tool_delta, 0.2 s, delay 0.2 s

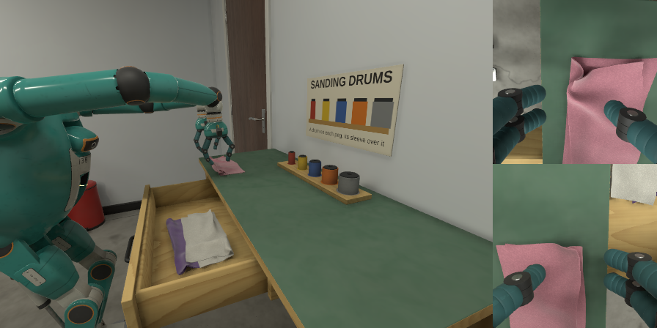R -117 231 872, 3 100 0, -94 3 -34, 50, tips 0 -34 145, 12 33 147, -12 33 146. L -197 231 1098, 4 100 3, 94 -4 34, 50, tips 0 34 145, 12 -33 147, -12 -33 147. Base. Camera 1160, -1 28 96, 100 5 0

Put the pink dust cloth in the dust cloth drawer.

R501500500500500500501t500500500i500500500m500500500 L499500500500500500501t500500500i500500500m500500500 B502515500
